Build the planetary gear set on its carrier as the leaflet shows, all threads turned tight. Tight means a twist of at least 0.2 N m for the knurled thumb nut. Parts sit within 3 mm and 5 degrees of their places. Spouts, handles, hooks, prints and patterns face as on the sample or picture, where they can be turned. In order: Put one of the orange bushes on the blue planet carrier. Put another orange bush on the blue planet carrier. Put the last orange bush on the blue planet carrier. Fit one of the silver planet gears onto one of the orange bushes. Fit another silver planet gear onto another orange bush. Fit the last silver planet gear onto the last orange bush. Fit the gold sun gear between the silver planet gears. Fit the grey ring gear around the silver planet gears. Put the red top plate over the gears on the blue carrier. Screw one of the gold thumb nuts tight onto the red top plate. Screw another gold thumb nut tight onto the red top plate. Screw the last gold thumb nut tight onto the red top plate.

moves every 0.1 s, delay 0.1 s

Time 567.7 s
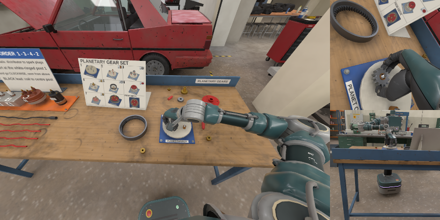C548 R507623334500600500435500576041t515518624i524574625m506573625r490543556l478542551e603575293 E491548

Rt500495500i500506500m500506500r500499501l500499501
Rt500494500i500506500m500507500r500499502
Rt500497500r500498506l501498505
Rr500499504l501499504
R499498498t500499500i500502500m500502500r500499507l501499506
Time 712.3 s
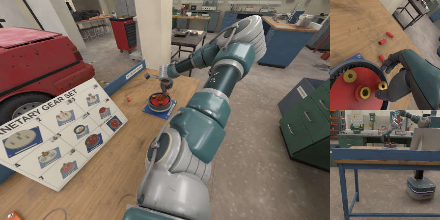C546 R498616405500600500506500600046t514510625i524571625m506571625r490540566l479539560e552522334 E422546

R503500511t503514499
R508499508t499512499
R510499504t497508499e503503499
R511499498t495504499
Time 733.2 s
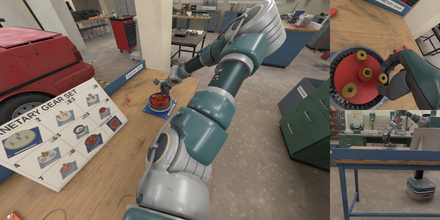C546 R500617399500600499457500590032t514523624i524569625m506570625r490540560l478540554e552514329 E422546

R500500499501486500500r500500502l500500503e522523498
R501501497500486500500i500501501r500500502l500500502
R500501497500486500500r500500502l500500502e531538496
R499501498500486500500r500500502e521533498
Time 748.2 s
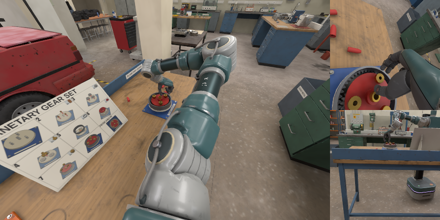C546 R500612399500600500586500551038t518519625i524572626m506572625r490540565l478539559e544533343 E422546

R510461494t497488499i500514500m500515500
R512465493t498493500
R511473494t499497500
R507482496m500501500
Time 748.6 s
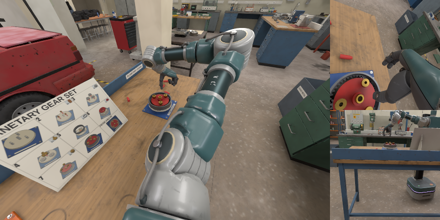C546 R505595397500600501586500551069t515504625i524588626m506589625r490541566l479539560e550528338 E422546

R503492498
hold
R500499499
R500499499
hold
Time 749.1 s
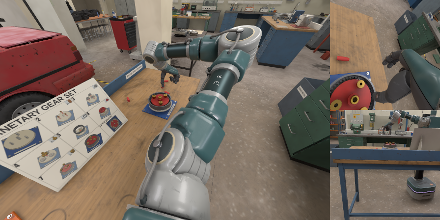C546 R506592397500600500586500551069t515504624i524589626m506589625r490541566l479539560e552526336 E422546

hold
R498500499
R497499499
R497499499
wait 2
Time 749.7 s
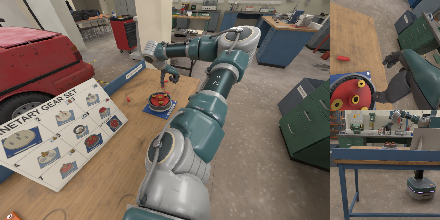C546 R505592397500600500586500551069t515504624i524589626m506589625r490541566l479539560e551526336 E422546

hold
hold
hold
hold
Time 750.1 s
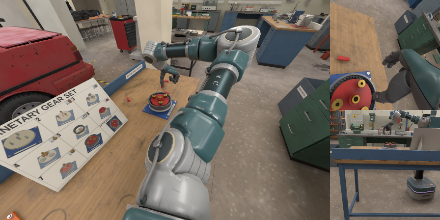C546 R505592397500600500586500551069t515504624i524589626m506589625r490541566l479539560e551526336 E422546

hold
hold
hold
hold
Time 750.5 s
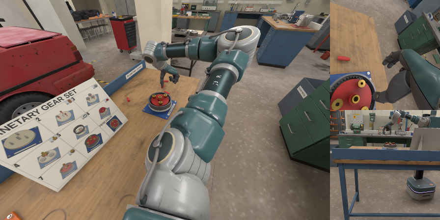C546 R505592397500600500586500551069t515504624i524589626m506589625r490541566l479539560e551526336 E422546

done
